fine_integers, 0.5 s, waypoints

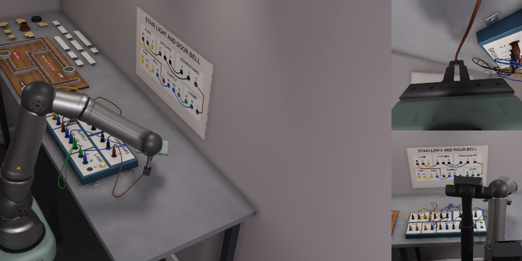R 539 -24 84, 41 59 -69, -82 57 0, 12. Base. Camera -151 -1177 1168, 49 64 -59, 83 -55 9
53872,-2365,8363,-10983,21134,4728,1162,0,0,0

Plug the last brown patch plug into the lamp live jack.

49523,2424,18746,-18094,21762,3484,34,-1,-10,-1
